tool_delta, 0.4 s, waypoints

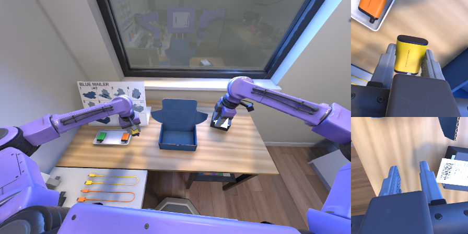R 214 471 368, -12 99 0, 4 0 100, 32. L -237 571 378, -1 100 0, 92 0 39, 41. Base. Head 5 50. Camera 683, 0 77 64, 100 0 0

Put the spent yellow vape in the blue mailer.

R500500500 L429653487499499539496 B500500500 E500501
